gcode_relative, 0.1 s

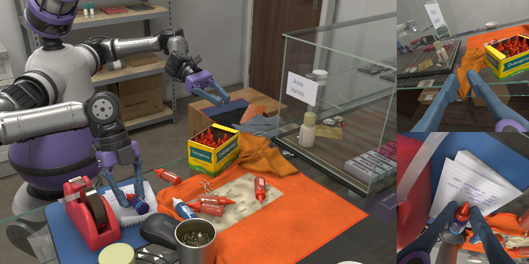R 504 -505 26, 29 -23 -93, 62 78 0, 21. L 640 -111 105, 79 -53 -29, -56 -83 0, 16. Camera 806 -1128 564, -20 85 -48, 97 22 -1

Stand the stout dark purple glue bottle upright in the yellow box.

T1 G91 G1 X0.0 Y0.0 Z0.0 A0.0 B0.0 C0.0 S11.6
